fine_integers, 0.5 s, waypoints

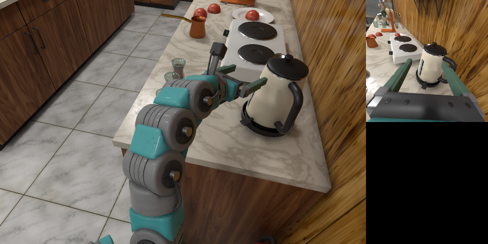R 67 -561 1145, 24 -94 -24, -96 -27 6, 80. Camera -268 -149 1489, 57 -38 -72, -52 -85 4
6683,-56101,114459,16162,-11730,12111,8000

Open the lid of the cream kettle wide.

7398,-65796,116834,14351,-12712,11407,8000
